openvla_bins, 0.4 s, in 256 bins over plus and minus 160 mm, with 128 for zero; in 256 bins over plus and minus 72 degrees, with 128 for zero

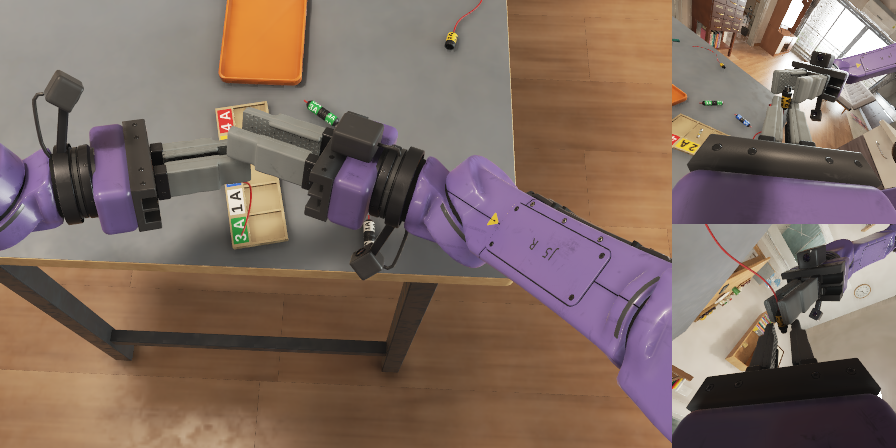R -77 -78 645, -93 -33 15, -33 63 -70, 21. L -92 -58 666, 96 -16 22, 27 70 -66, 11. Camera 769, 0 -36 -93

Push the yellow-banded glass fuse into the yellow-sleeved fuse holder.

147 125 121 119 126 126 77 128 128 128 128 128 128 0
